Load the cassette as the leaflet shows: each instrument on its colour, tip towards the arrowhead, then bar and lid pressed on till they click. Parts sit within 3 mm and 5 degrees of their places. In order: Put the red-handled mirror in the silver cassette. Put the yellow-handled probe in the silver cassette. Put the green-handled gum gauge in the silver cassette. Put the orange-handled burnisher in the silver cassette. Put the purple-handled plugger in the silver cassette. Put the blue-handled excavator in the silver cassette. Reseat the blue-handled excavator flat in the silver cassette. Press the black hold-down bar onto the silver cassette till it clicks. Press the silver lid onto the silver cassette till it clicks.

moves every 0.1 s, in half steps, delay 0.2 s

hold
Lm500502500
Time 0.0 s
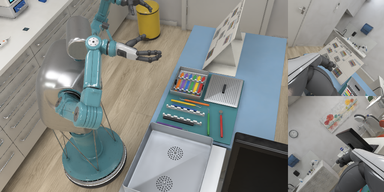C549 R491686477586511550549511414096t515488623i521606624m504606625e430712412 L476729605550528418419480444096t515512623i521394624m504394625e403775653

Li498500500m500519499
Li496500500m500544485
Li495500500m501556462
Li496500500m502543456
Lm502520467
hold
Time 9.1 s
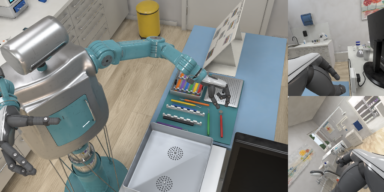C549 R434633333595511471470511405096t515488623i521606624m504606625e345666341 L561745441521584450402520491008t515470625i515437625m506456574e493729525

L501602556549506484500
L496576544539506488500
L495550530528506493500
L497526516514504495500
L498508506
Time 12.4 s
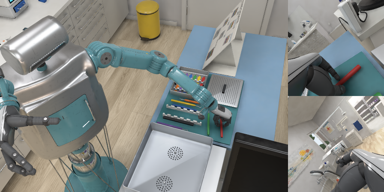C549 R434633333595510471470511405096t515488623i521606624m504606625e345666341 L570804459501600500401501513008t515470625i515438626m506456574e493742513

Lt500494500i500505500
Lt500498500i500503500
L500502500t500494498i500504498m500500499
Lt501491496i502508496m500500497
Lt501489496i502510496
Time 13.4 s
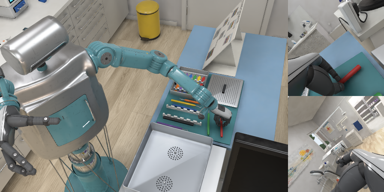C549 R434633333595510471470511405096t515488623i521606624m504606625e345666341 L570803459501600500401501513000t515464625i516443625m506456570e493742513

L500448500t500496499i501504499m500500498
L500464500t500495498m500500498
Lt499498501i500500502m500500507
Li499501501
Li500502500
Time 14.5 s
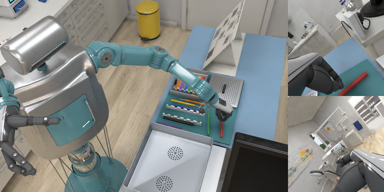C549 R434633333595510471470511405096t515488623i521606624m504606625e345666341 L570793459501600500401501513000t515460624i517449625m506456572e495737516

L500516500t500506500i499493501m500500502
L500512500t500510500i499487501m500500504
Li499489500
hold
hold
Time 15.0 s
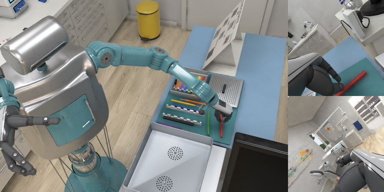C549 R434633333595510471470511405096t515488623i521606624m504606625e345666341 L570795459501600500401501512003t515466624i516441626m506456573e494738515

L498518500500502500500
L498536500500504500500
L498538500
L500528500
L500522500
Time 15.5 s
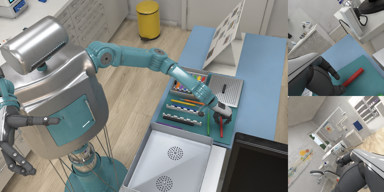C549 R434633333595510471470511405096t515488623i521606624m504606625e345666341 L569800459501600500401501514008t515470624i516437625m506456574e494740515

L500516500
hold
L500502500
Lt500497500i500502500
Lt500495500i500504500
Li500504500
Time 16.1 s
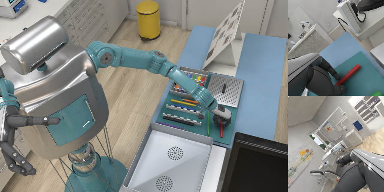C549 R434633333595510471470511405096t515488623i521606624m504606625e345666341 L569804459501600500401501514008t515470624i516437625m506456574e493742513

Lt500494500i500505500
Lt500494500i500505500
Lt500494500i501505500
Li500501500
Lt501494498i501504499m500500499
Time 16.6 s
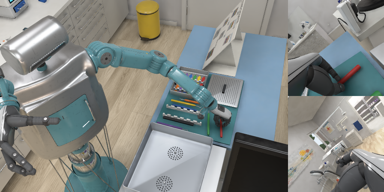C549 R434633333595510471470511405096t515488623i521606624m504606625e345666341 L569804459501600500401501514001t515465625i516442626m506456574e493742513

Lt501491496i501508497m500500497
Lt501488496i502512496
Lt501489496m500500497
L500498500m500500497
L500492500m500500497
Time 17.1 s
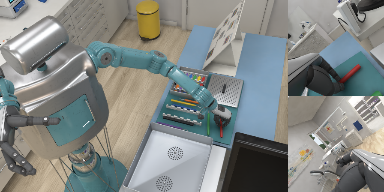C549 R434633333595510471470511405096t515488623i521606624m504606625e345666341 L569804459501600500401501514000t515464624i516443626m506456572e493742513

L500480500m500500497
L500468500
L502454500m500500497
L500448500
L500464500
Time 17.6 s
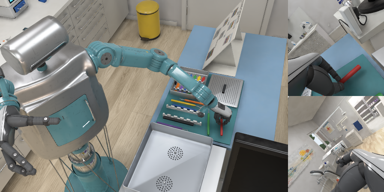C549 R434633333595510471470511405096t515488623i521606624m504606625e345666341 L569799459501600500401501514000t515463624i516443626m507456568e493741515

Lm500500497
hold
hold
L491476524500502492500
L482454547499504482500
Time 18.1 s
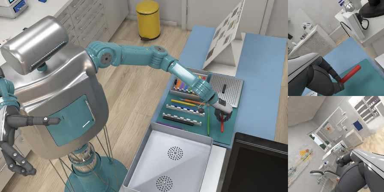C549 R434633333595510471470511405096t515488623i521606624m504606625e345666341 L569793459501600500401501514000t515463624i516443626m507456564e494737516

L475456557499506482500e470456578
L473474559499506484500e449496565
L473482569501506486500e431522559
L470486586504506492500
L467490596506506496500
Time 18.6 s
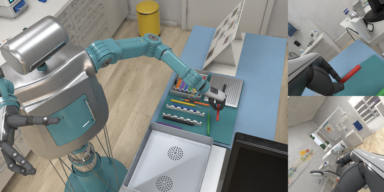C549 R434633333595510471470511405096t515488623i521606624m504606625e345666341 L565784472515599498403515519000t515463624i516443626m507456564e488731531

L465494600506508500500
L467498600506508502500
L467504598506506502500
L469508596506506506500e435502527
L472512589509506516500e453512512
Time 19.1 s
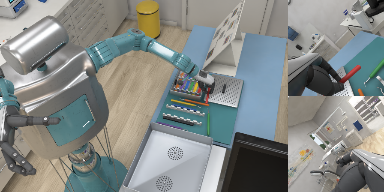C549 R434633333595510471470511405096t515488623i521606624m504606625e345666341 L556782498518598501405517526000t515463624i516443626m507456564e468732546

L476516579509506526500e478514501
L483518561508504532500e506506496
L488518547506502534500e528494493
L494518536506502536500e542482492
L495520530506502536500
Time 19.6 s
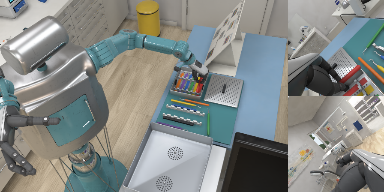C549 R434633333595510471470511405096t515488623i521606624m504606625e345667341 L548786519499600507405496531000t515463624i516443626m507456564e458733549

L497528522506502532500t501490497i502512495m500499499
L497528516505500524500
L498516508503500514500
hold
hold
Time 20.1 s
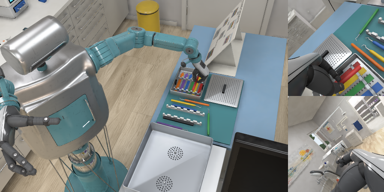C549 R434633333595511471470511405096t515488623i521606624m504606625e345666341 L546792525472595511410470532000t515464624i516444625m507455563e469729547

hold
L500518500504496498500
L500534500
L500536498502496498500
L500528500
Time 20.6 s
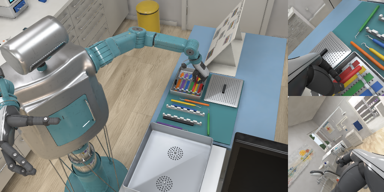C549 R434633333595510471470511405096t515488623i521606624m504606625e345666341 L546795525471595513410469530000t515464625i516444625m507455563e470729546

L500520500
L500514500t501491498i501508498
Lt500497499i500503499
Lt500501500i500499500
hold
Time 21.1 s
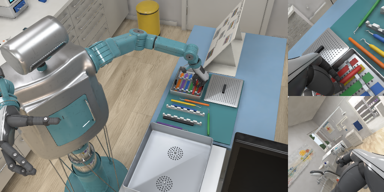C549 R434633333595510471470511405096t515488623i521606624m504606625e345666341 L546801525472595513409469529000t515464625i516444625m507455563e471731545

Lt500502500i500498500
Lt500502500i500498500
Lt500503500i499497500
Li500498500m500500502
Lt500501500m500501505
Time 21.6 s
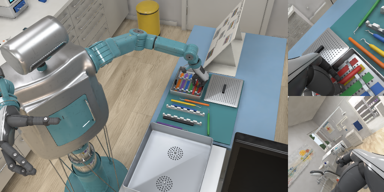C549 R434633333595510471470511405096t515488623i521606624m504606625e345666341 L546801525472595513409469529004t515467625i516442625m507455563e471731545

Li500499500m500503506
L500500500500502498500m500500505
L500500508496502490500i499499500m500499504
L501500516491504480500m499499504
L501502520487504475500m499500502
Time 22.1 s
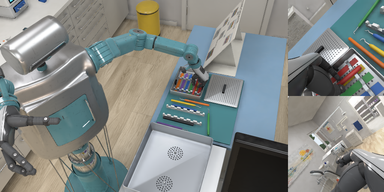C549 R434633333595510471470511405096t515488623i521606624m504606625e345666341 L546801525473596513409471530005t515468625i516439625m507456569e470731545

L501502520487504475500m500500502
L501500522487504475500m500500502
L501500520489504477500
L501502512493502484500
L500500504m500501501
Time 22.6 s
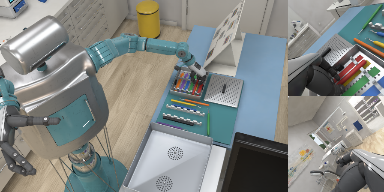C549 R434633333595510471470511405096t515488623i521606624m504606625e345666341 L547801531495600502406495535006t515468625i515439625m506456573e459737547

L500500500
Lt500495499i500503500m500500501
Lt501493499i501505500
hold
Lt500501500
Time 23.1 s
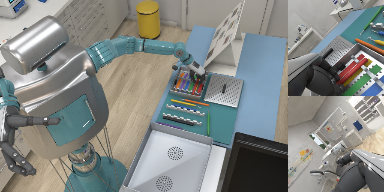C549 R434633333595510471470511405096t515488623i521606624m504606625e345666341 L548801531500600500407500536003t515466624i516440625m506457574e456739547

Lt500497499i500504499m500500499
Lt501493498i501508497m500500497
L500500500t501489496i501510496
L500496500m500500497
L500490500t501489497m500500497
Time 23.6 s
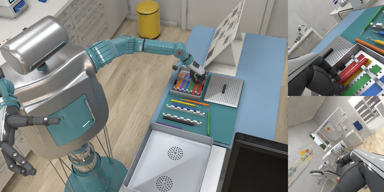C549 R434633333595510471470511405096t515488623i521606624m504606625e345666341 L548801531500600500407500536000t515465624i516443625m506456573e456739547

L500482500m500500497
L502476500500500498500m500500497
L506478498495500486500m500500497
L508484496489500475500
L510486496486500469500m500500497
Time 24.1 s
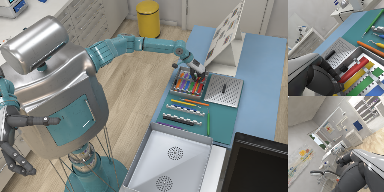C549 R434633333595510471470511405096t515488623i521606624m504606625e345666341 L548797531502600500407502535000t515463624i516443625m506456569e455738548

L510486498488500467500e465528490
L512488495488500467500
L512490495488500469500m500500497
L508494498491500480500
hold
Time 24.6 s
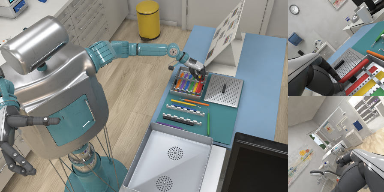C549 R434633333595510471470511405096t515488623i521606624m504606625e345666341 L552793530530595489412532534000t515463624i516443625m506456565e447745545

hold
hold
L498518500498498502500
L498534500494498502500
L500536500494498502500
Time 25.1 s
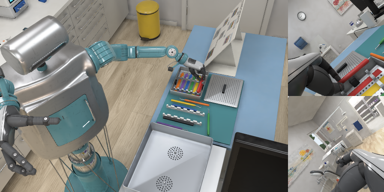C549 R434633333595510471470511405096t515488623i521606624m504606625e345666341 L553793529536592486414538533000t515463624i516443625m507456563e445748543

L500526500
L500518500
L500512500
L500508500
Lt501492498i501507498m500499500
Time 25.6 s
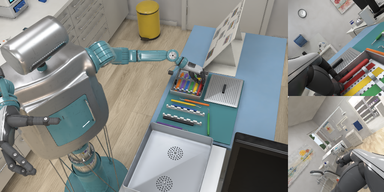C549 R434633333595510471470511405096t515488623i521606624m504606625e345666341 L552800529535592484413538530000t515463624i516443625m507456563e446752539

Lt500497499i500502499m500499500
L498500502t500501500i500499500m500501500
Lt500501500i500499500m500501500
Lt500502500i500498500
Lt500502500
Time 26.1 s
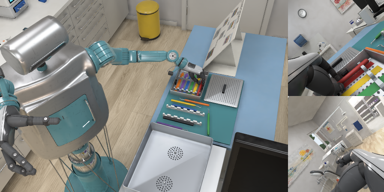C549 R434633333595510471470511405096t515488623i521606624m504606625e345666341 L552801530535592484413538530001t515465624i516441625m507456563e446752539

hold
Lm500500502
Lt501501500i500499500m500502504
Lm500501507
L500498500m500500505
L500492500m500500503
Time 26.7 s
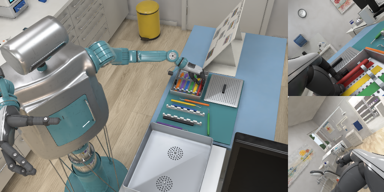C549 R434633333595510471470511405096t515488623i521606624m504606625e345666341 L552801530535592484413538530004t515467624i516440625m507456565e446752539

L500486500m500500502
L498480500m500500502
L498472500m500500502
L498464500m500500502
L498460500m499500502
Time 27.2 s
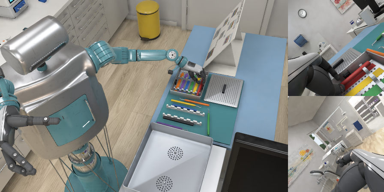C549 R434633333595510471470511405096t515488623i521606624m504606625e345666341 L552798530535592484413538530004t515467624i516439625m507457571e445751540

L498474500
L500490500m500499502
hold
hold
L494486492516508501500t500497500i500502500
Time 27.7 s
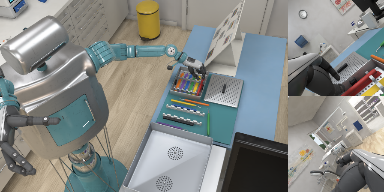C549 R434633333595510471470511405096t515488623i521606624m504606625e345666341 L552791530535592484413538530004t515467624i516439625m506457573e444748543

L487474483530516505500t500495500i500504500
L479474475540526506500i500504500
L472480469542536506500t500498499i500502499
L464486462538548506500t500494498i501505498m500500498e505476514
L458488456532560508500t500499500i500501500m499500500e506498500
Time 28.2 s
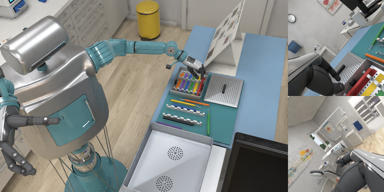C549 R434633333595510471470511405096t515488623i521606624m504606625e345666341 L549787527531595498416529546000t516463625i516442625m507456574e444742548

L454492454524568509500t500496499i500503499m500500499e510498500
L452498452520572509500t501494498i501506498m500500497e516502497
L450502454516572509500t500492497i501508497e522496499
L452504452515572511500t500494498i501506498m500500497
L456510456513568513500t500501501i500499501m500500497
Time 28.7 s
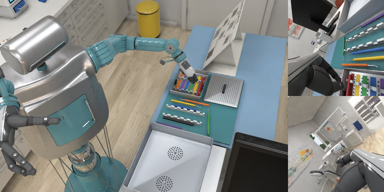C549 R434633333595510471470511405096t515488623i521606624m504606625e345666341 L537785516529595510454505589000t516459623i517446624m506456573e446739549

L462514462509562516500m500500497
L468516470503552520500m500500497
L477516475499540524500t500503501i500498501m500500505
L483518479499530524500i499498501
L487520485499524524500
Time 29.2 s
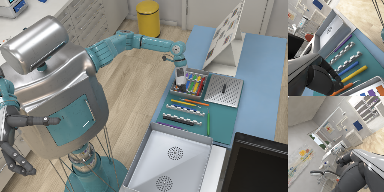C549 R434633333595510471470511405096t515488623i521606624m504606625e345666341 L526787505521598504512493599000t516460624i517446625m506456568e456734550

L491524488499520520500m500500502
L494528492499514516500
L496520496498508510500
hold
hold
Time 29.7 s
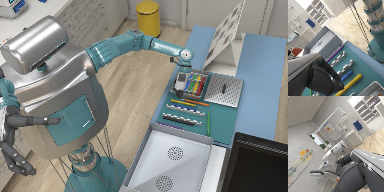C549 R434633333595511471470511405096t515488623i521606624m504606625e345666341 L522794501502600500534499594000t515462625i516444626m506456574e468733546

hold
L502518498
L504536496
L504536498
L500528500
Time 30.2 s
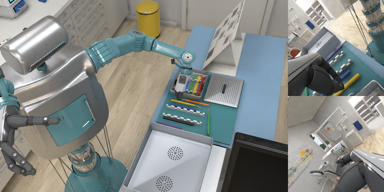C549 R434633333595510471470511405096t515488623i521606624m504606625e345666341 L522797501500600500535500594000t515462625i516444626m507456574e469733545

L498520500
L498514500
L492508504
L484504507
L474504509e481494515
